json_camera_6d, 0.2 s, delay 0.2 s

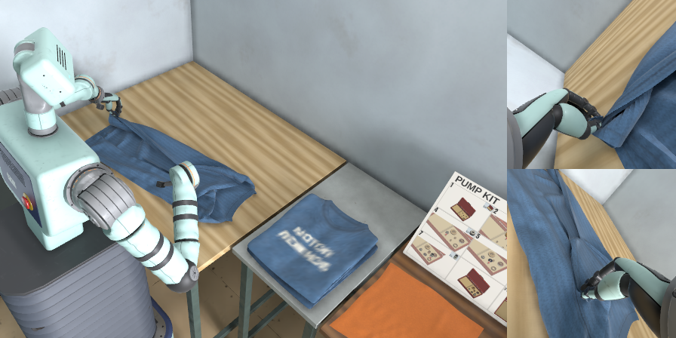R -207 80 1531, -5 72 69, 18 -68 71, 0, tips 13 36 106, 19 42 106, 6 42 107. L -547 -219 1815, -2 70 72, -59 57 -57, 0, tips 15 -36 103, 19 -48 105, 4 -46 105. Base. Camera 1174, 5 -72 -69
{"right": {"position": [-0.207, 0.080, 1.531], "rotation": [-0.983, -0.159, 0.093, 0.177, -0.677, 0.715], "gripper": 0.000, "thumb": [0.013, 0.036, 0.106], "index": [0.019, 0.042, 0.106], "middle": [0.006, 0.042, 0.107]}, "left": {"position": [-0.547, -0.219, 1.815], "rotation": [0.807, 0.437, -0.398, -0.591, 0.567, -0.574], "gripper": 0.000, "thumb": [0.015, -0.036, 0.103], "index": [0.019, -0.048, 0.105], "middle": [0.004, -0.046, 0.105]}, "base": [0.000, 0.000, 0.000]}

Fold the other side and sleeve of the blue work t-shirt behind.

{"right": {"position": [-0.207, 0.079, 1.531], "rotation": [-0.983, -0.159, 0.093, 0.177, -0.676, 0.715], "gripper": 0.000, "thumb": [0.015, 0.060, 0.094], "index": [0.016, 0.028, 0.099], "middle": [0.004, 0.032, 0.101]}, "left": {"position": [-0.531, -0.244, 1.815], "rotation": [0.806, 0.435, -0.400, -0.590, 0.640, -0.493], "gripper": 0.000, "thumb": [0.015, -0.050, 0.096], "index": [0.017, -0.037, 0.100], "middle": [0.003, -0.042, 0.102]}, "base": [0.000, 0.000, 0.000]}
